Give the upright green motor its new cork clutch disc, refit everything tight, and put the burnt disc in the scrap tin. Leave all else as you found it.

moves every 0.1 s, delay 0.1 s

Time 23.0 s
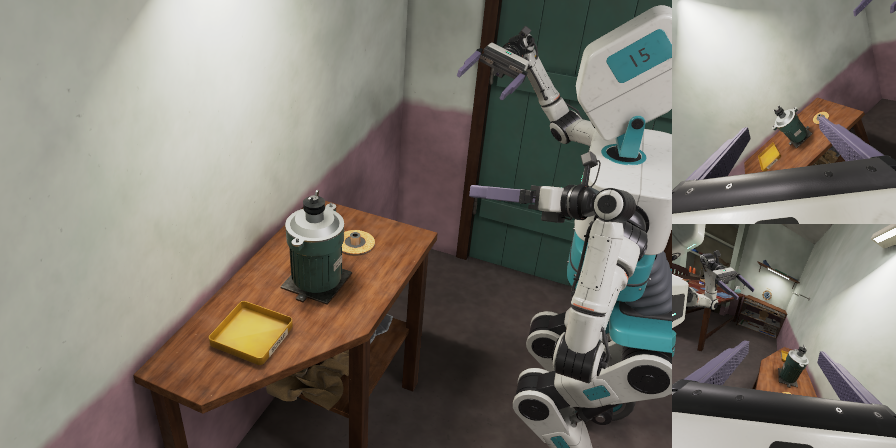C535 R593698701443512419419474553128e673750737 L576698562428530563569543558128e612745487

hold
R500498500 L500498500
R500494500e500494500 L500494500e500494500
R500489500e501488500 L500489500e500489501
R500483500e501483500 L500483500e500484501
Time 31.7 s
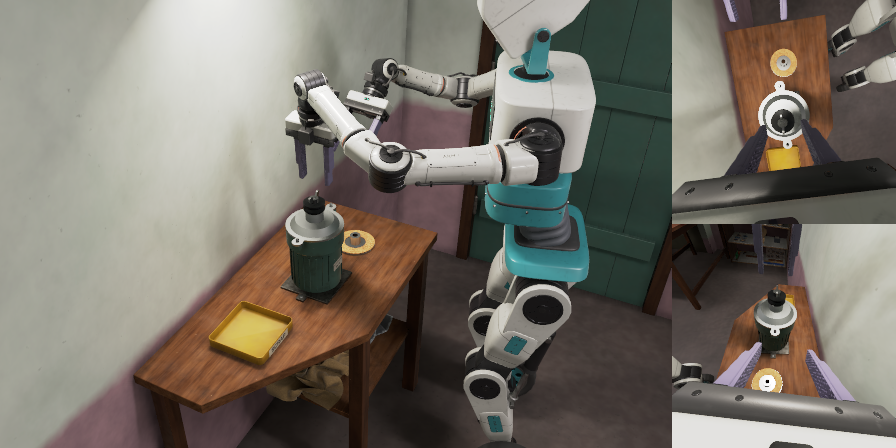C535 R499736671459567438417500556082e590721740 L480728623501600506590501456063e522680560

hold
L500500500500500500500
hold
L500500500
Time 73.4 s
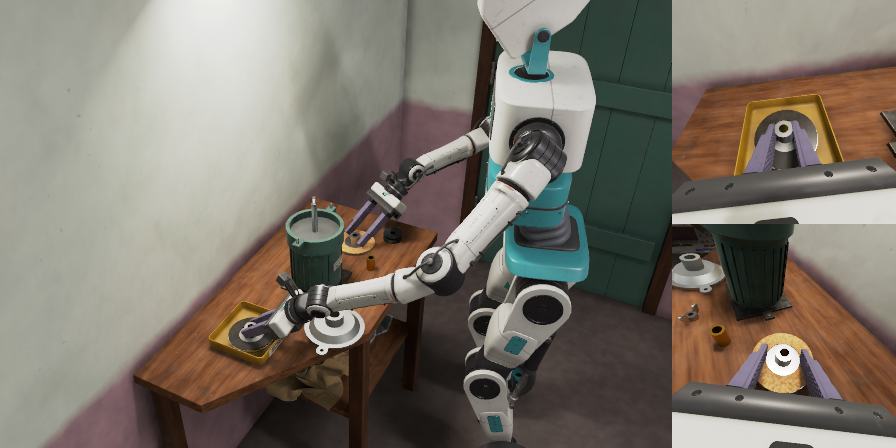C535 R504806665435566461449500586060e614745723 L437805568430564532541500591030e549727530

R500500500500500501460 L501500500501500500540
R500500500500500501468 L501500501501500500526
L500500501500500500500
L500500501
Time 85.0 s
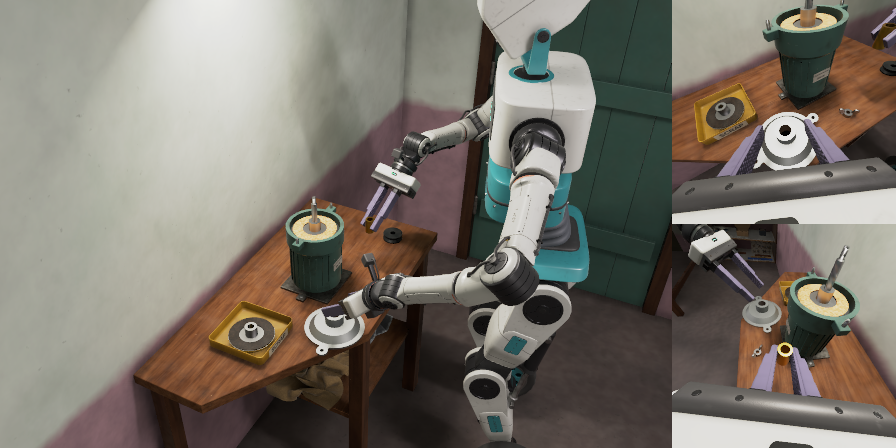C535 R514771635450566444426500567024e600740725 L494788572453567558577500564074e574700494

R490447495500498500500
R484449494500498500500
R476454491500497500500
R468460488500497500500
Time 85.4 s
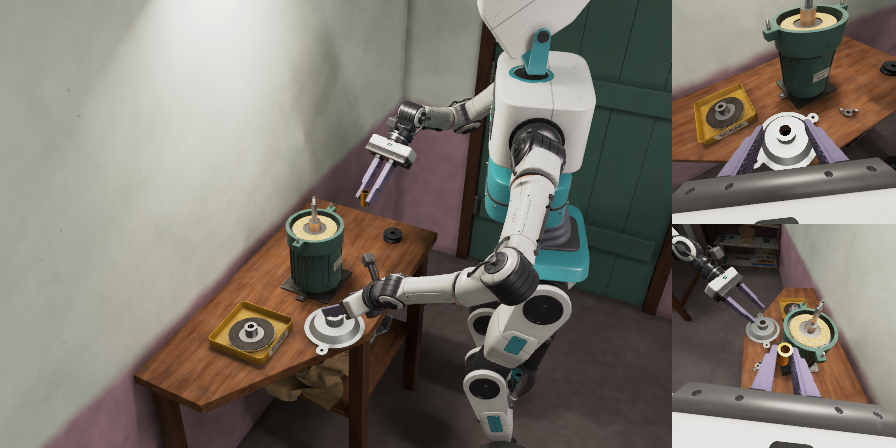C535 R510748633451566443424500565024e587734724 L494788572453567558577500564074e574700494

R460470485500497500500
R455480484
R454489484500499501500
R457496485500498501500
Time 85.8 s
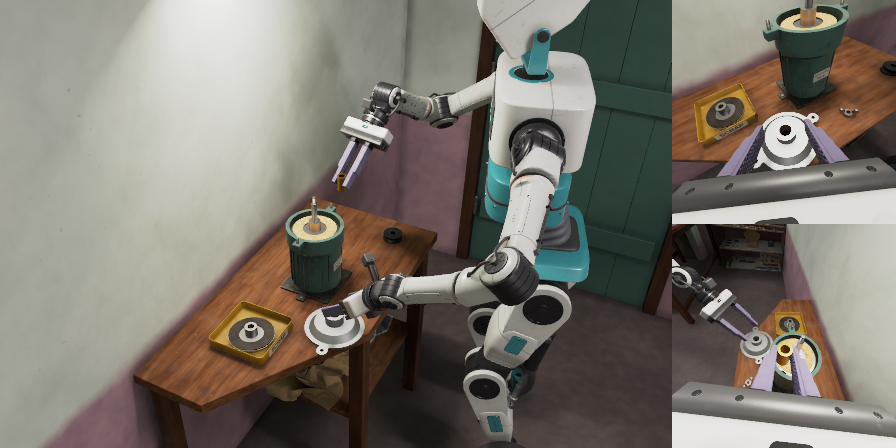C535 R493734627455567441421501561024e569725715 L494788572453567558577500564074e574700494

R467500489
R478501493
R489502497
hold
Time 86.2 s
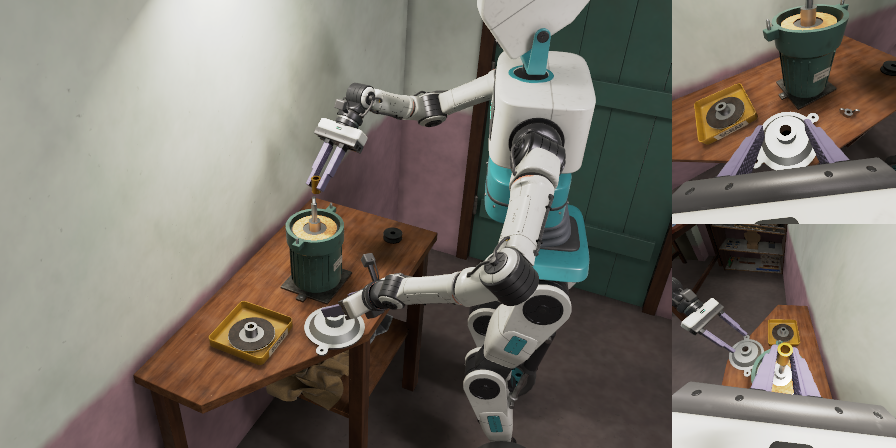C535 R478733621456566440420500559024e560719706 L494788571453567558577500564074e574700494

hold
R500500500
hold
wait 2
R500505500499500501500 L498507503
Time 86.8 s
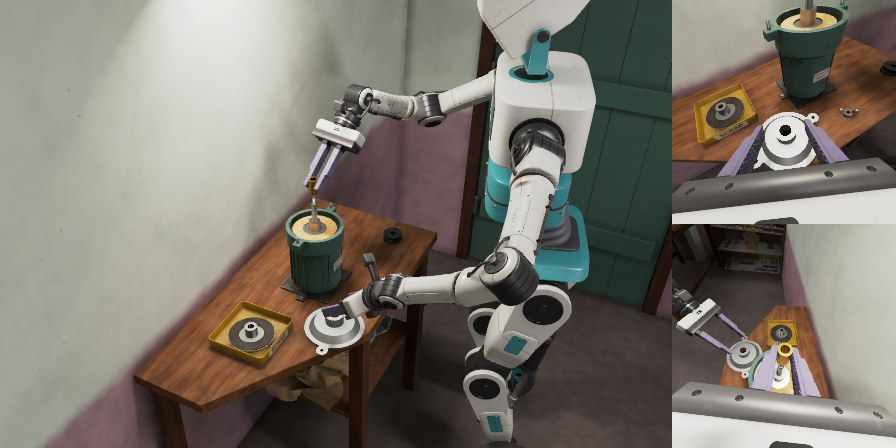C535 R477733621455566440420500560024e560719706 L494788572453567558577500564074e574700494

R500511500 L496516505
R500514500 L495523507
R500514500 L494525508
R500514500 L494523508
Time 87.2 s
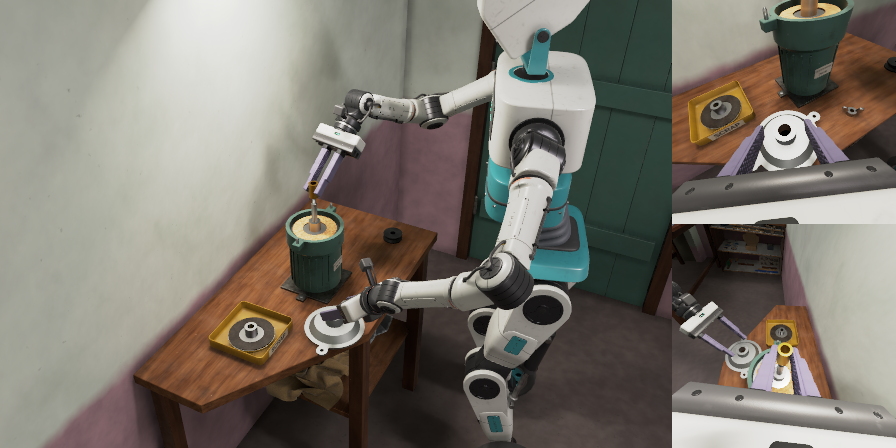C535 R477737621454565439420500560024e562722706 L493794574453567558577500563074e572705497

R500515501 L495518505
R500519501 L497510502499500500500
R500524500
R500525500 L500500500
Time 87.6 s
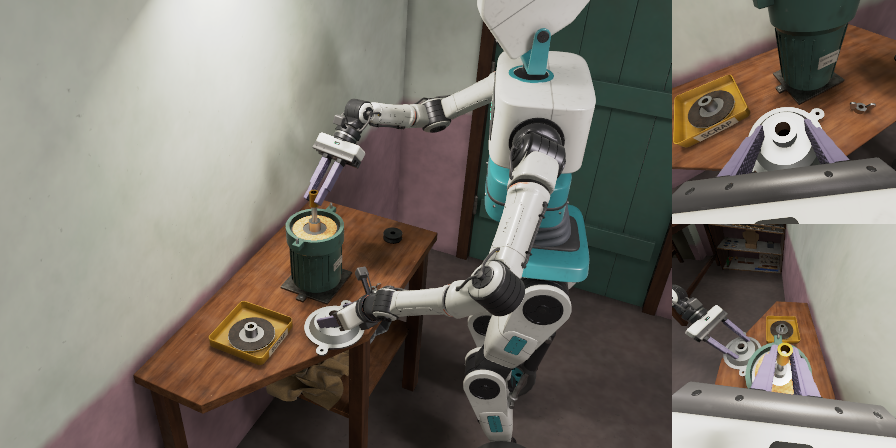C535 R477745621455565439420500560024e564725706 L491802576453567558577500563074e571712500

R500525500
R500518500
R500511500
R500504500
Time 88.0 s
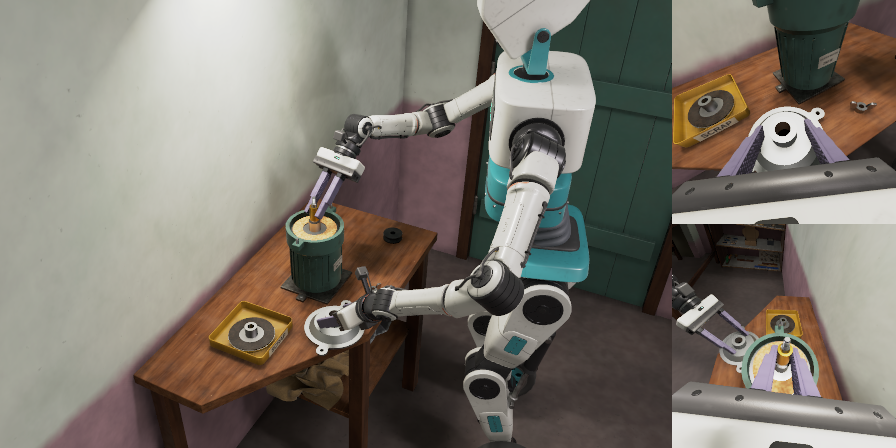C535 R477755621455565439420500560024e566728706 L491802576453567557577500563074e570712500

hold
hold
R500502500500500500540 L500500500500500500460
R500502500500500500540 L500500500500500500460
R500502500500500500540 L500500500500500500460
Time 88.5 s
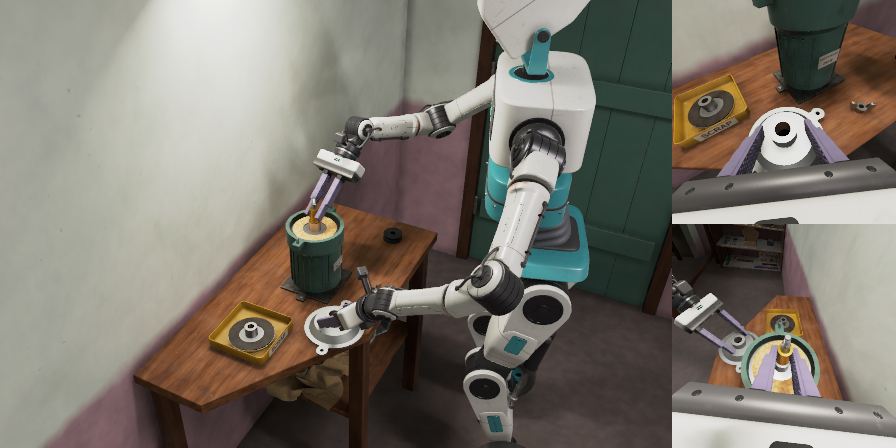C535 R477755621454565439420500560024e567729706 L491802576453567557577500563074e570712500

R500502500500500500540
R500499500500500500535 L500500500500500500460
L500500500500500500490
L500500500500500500490
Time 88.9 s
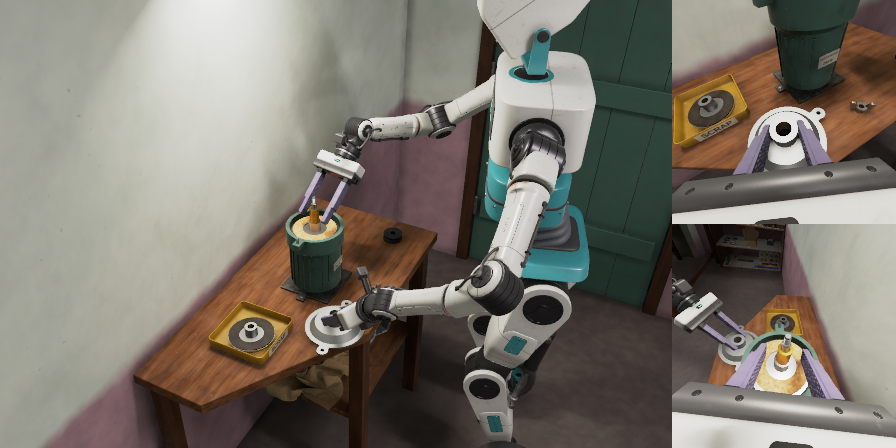C535 R477756621454565439420500560064e567729706 L491802576453567557577500563048e570712500

L500500500500500500490
R500500500
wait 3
R504493505 L500492500
R508486510 L499483500
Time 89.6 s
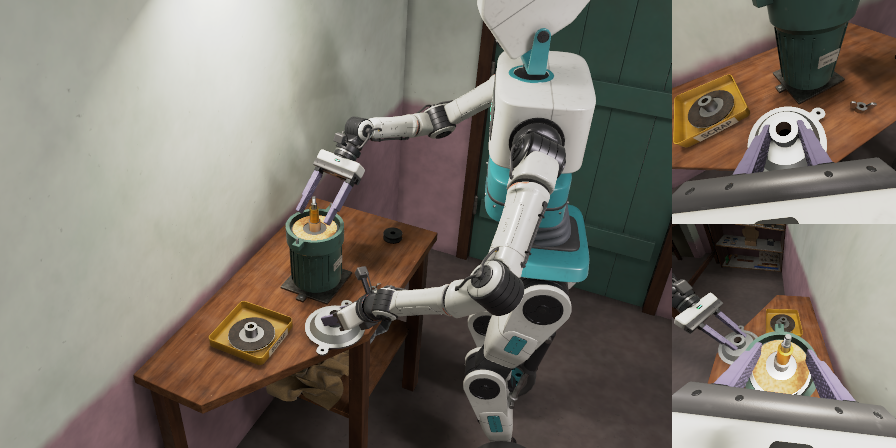C535 R477756621454565439420500560082e567729706 L491802576453567557577500563048e570712500

R514478517 L498469501
R520476524 L500459502501501501500
R529483530 L500451503501502501500
R537494534500501499500e530506533 L500448505500502500500
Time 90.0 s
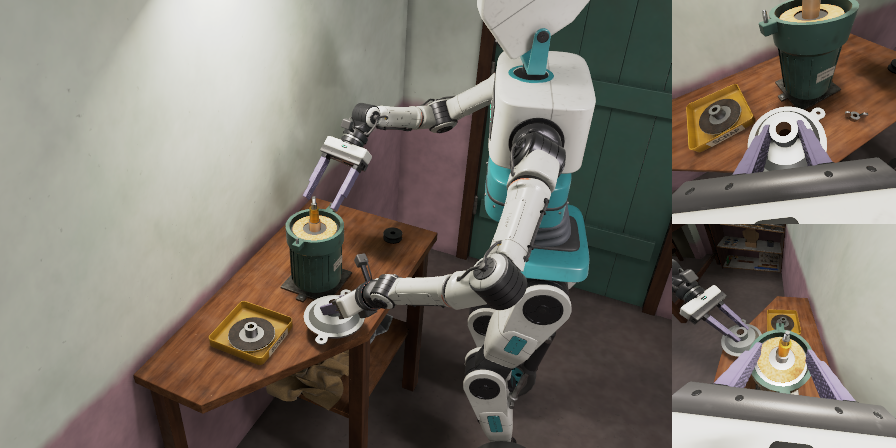C535 R484746630454565439420499560082e573728718 L490787576453567558578500563048e571701495

R541501536e537507534 L499447506500502500500
R542504536501501499500 L499447506
R542504535501502499500 L499447506501502500500
R542505535 L499447505
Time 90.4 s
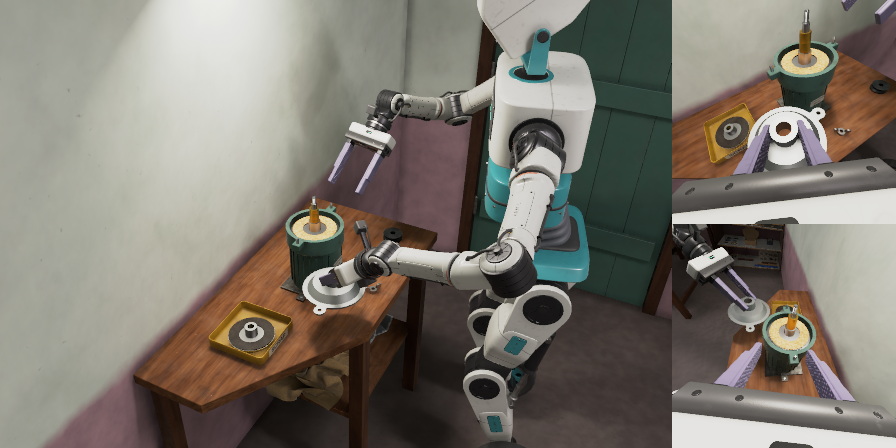C535 R500746644453566441421499562082e585729729 L490767578455567558579500561048e573693493

R541510536500501499500 L499448505500502501500
R539516535500501499500 L498448506500502501500
R537523532500501499500 L497449511501502500500
R534530530500502499500 L495452518501502500500e487500505
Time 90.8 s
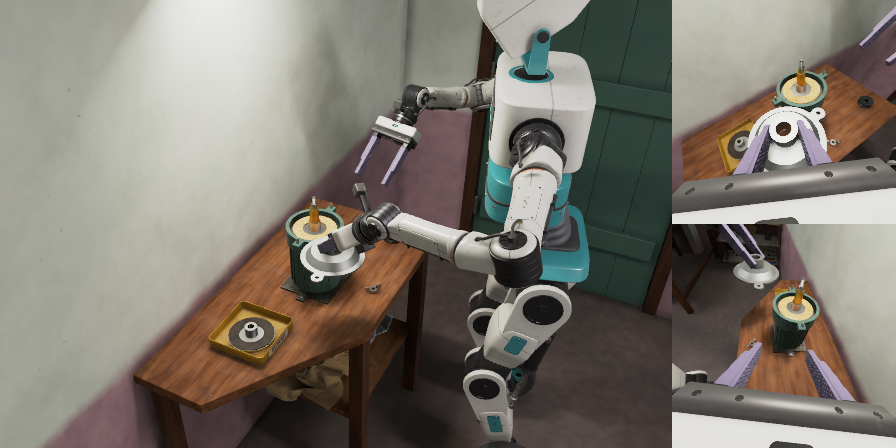C535 R520752662452566442423500564082e613722747 L489741581457567560581500559048e574686491

R529538526501502499500 L492460529500503500500e475510511
R524544521501502499500 L489468538500503501500e465516518
R518549517 L487480544
R514551513500502500500 L486489548501501501500
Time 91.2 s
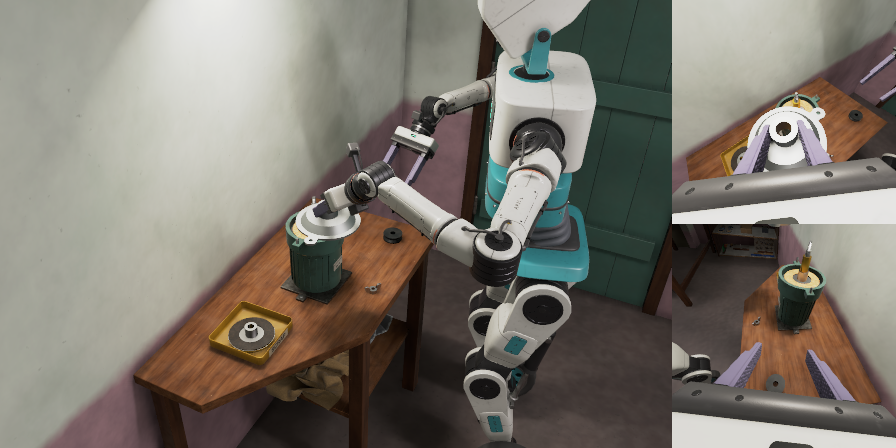C535 R531766671451567444425500566082e626716751 L487726592459568561583500555048e564690496

R510550510501502500500 L486496550501502500500
R508547507501501499500 L486499549500502500500
R505536504 L487504544
R504523503500501500500 L490511537501501501500
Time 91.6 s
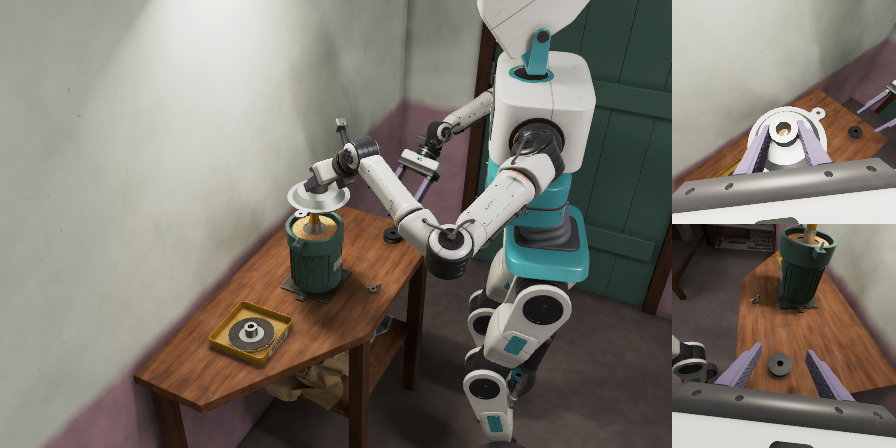C535 R536790676450568446426500567082e632720748 L479724617461568562585500553048e543699515

R503511502 L494518521
L498523507
L500525500
L501525499
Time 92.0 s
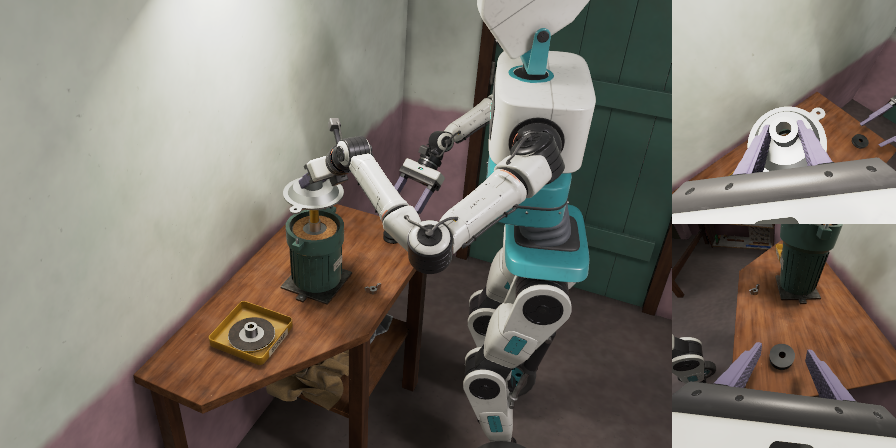C535 R537795677450568446427500568082e632721747 L477731625461567563585500553048e541703519

R499500500 L500522499
L500517499
L501509499
L501502500
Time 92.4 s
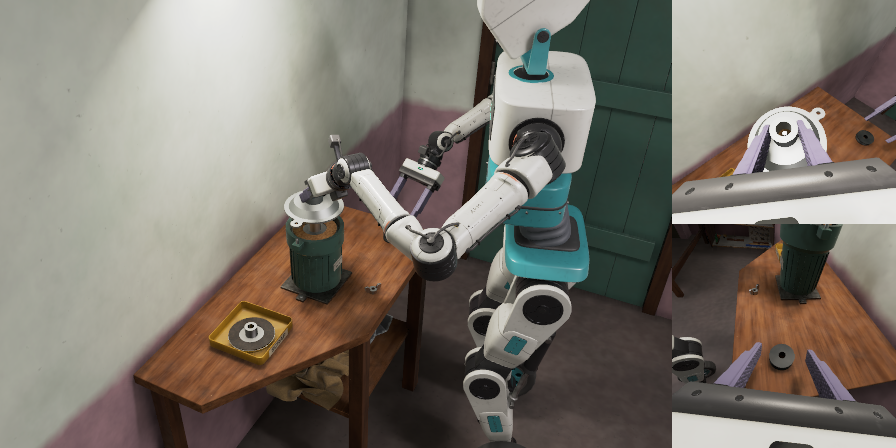C535 R537795677450568446427500568082e632721747 L477741625461567563585500553048e543707519

hold
hold
hold
R499507497 L500504500499501500500
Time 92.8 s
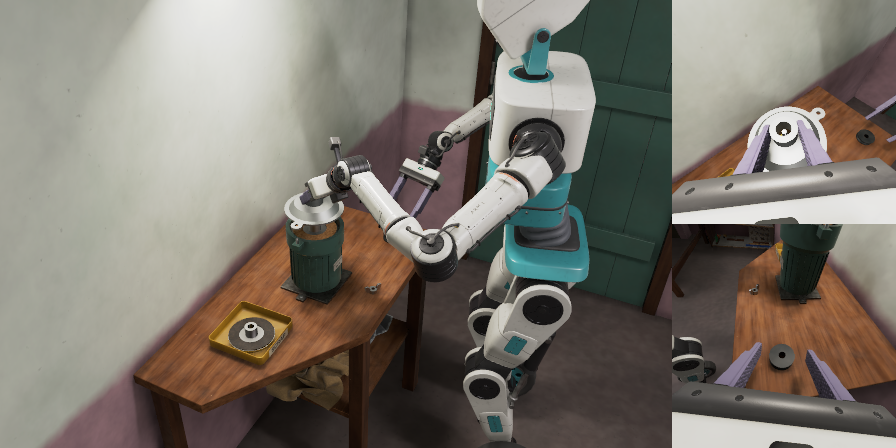C535 R537795677450568446427500568082e632721747 L477742625461567563585500553048e543707519

R496516495501500499500 L500509500
R494522494 L500511500
R494525492 L500510499e501500499
R494523493 L500510499
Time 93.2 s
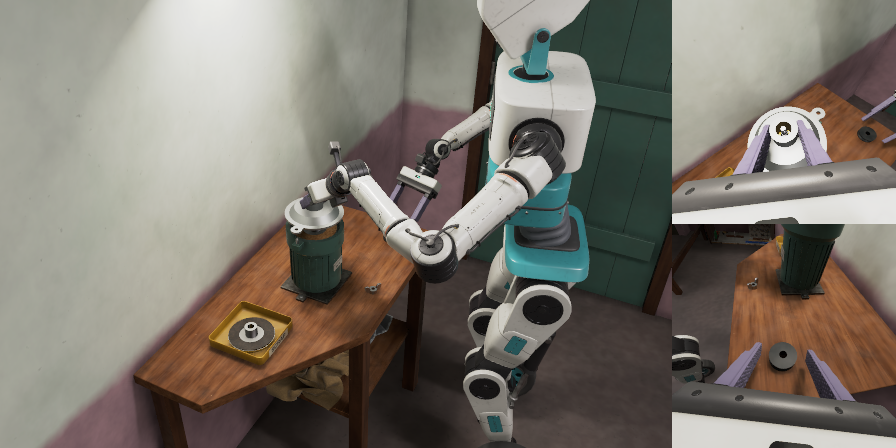C535 R535802674451569446427500568082e630726744 L477746625462568563586501552048e543708519

R495518495 L500510499
R498510497 L501510500
L501509500
L500509500
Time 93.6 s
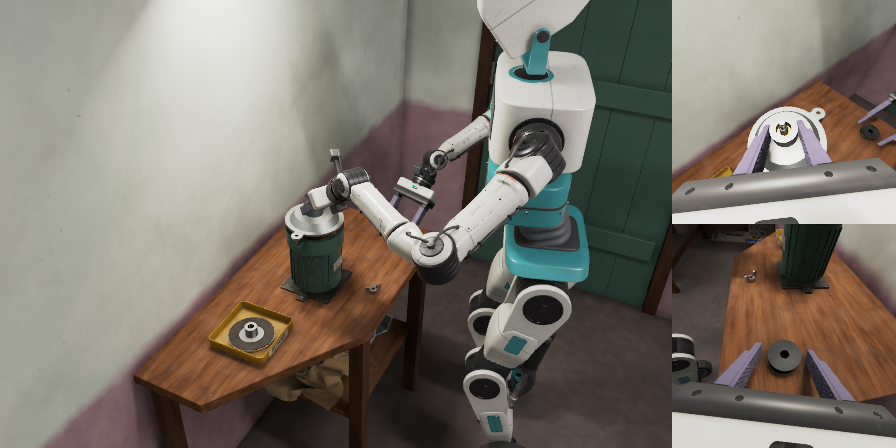C535 R533809672450568447427500568082e628732740 L477750625461568563585501552048e544709519

L500507500
L500506500
L500506500
L500504500
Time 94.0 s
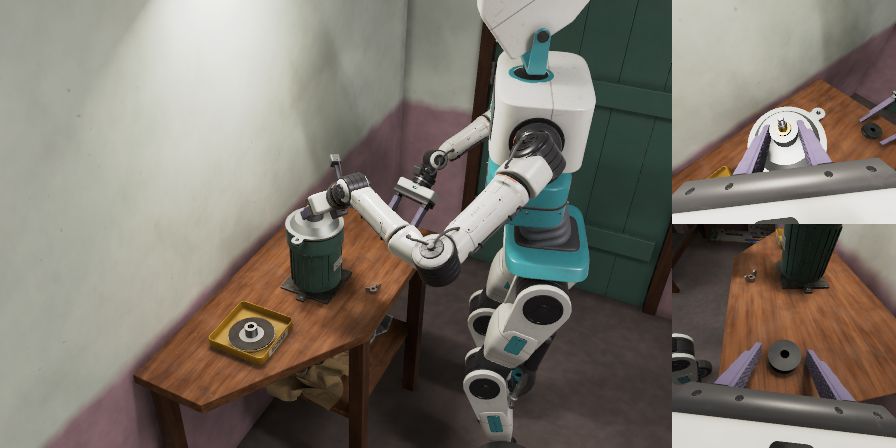C535 R534809672450569447427500568082e628732739 L477754625461568563585501552048e545711520

hold
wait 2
R500500500500500500460 L500501500499500500518
R500500500500500500460
R499500500500500500460
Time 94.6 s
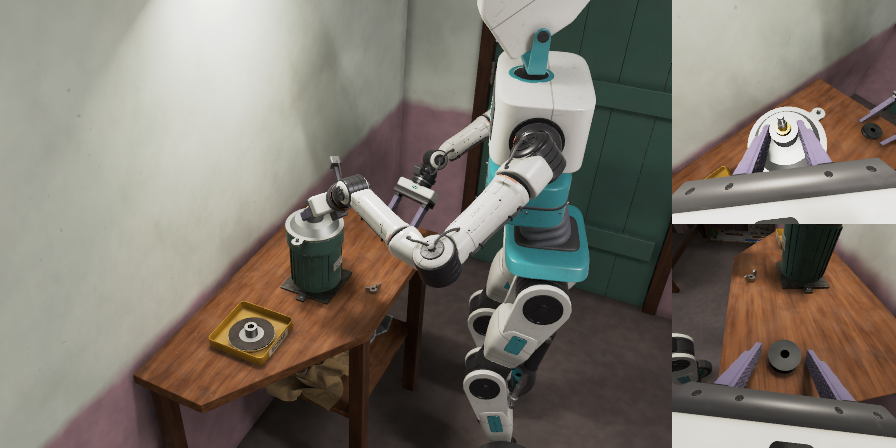C535 R534809672450569447427500568082e628732739 L477754625461567563585500552048e545711520

hold
R500500500500500500460
R501500500500500500490
R501500500500500500490
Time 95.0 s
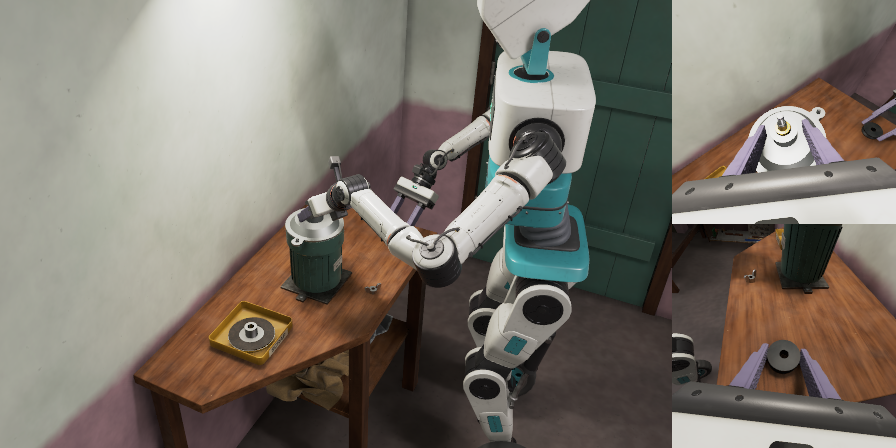C535 R533809672450569447427500568058e628732739 L477755625461568563585500552066e545711520

R500500500500500500490
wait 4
R500492500
R500482500
R498469499
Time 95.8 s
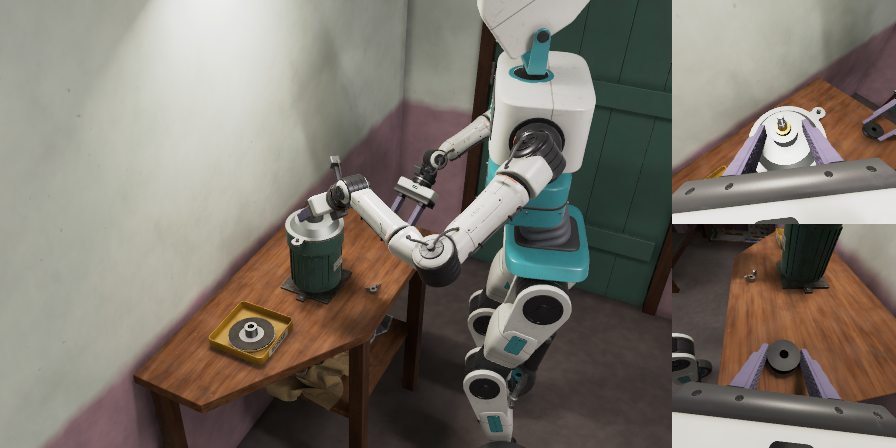C535 R534806672450569447427500568058e629730741 L477755625461568563585501552066e545711520

R498458498500499500500
R497451496500498500500
R495448495499497500500
R494447495499497500500
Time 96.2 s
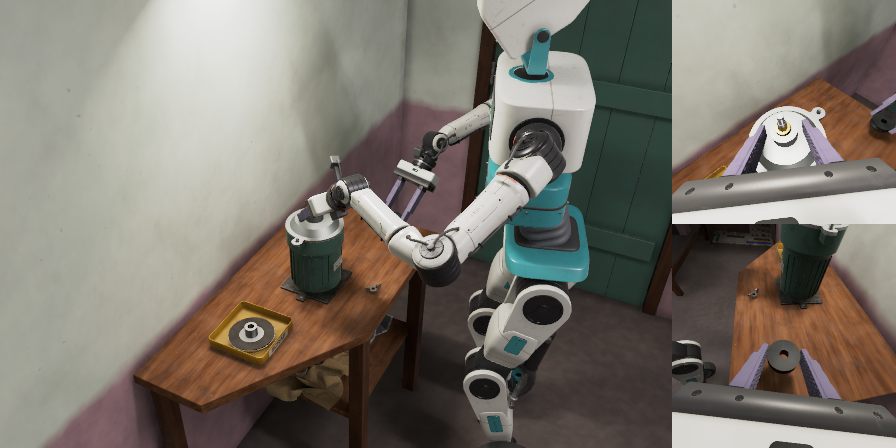C535 R533791671451569447426500567058e629726744 L477755625461568563585501552066e545711520

R495447494500497500500 L501500499
R495448494500497501500 L502496497
R494448494499497501500 L504491494
R492448492499497500500 L506486490
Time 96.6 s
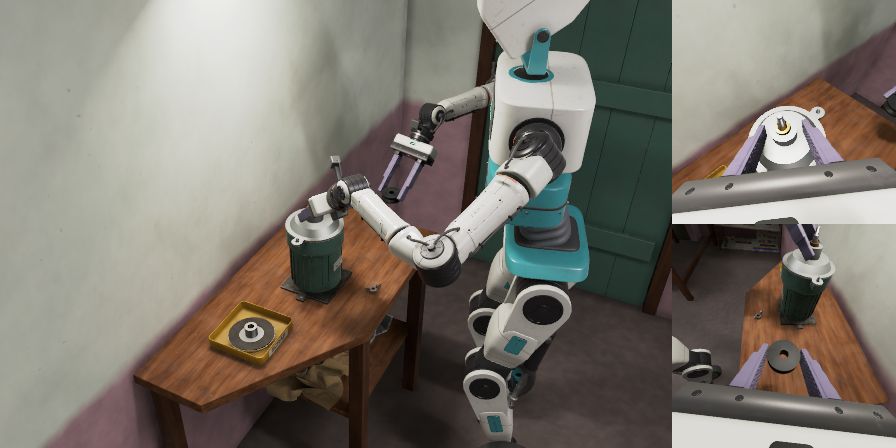C535 R531767669454569445423500564058e624720749 L478754624462568563585501552066e545711519

R488450488500497500500 L509482487
R482453483500497501500 L516481486498500499500
R477458479499497501500 L524485487495501497500
R471466474499496500500 L532494491492502496500
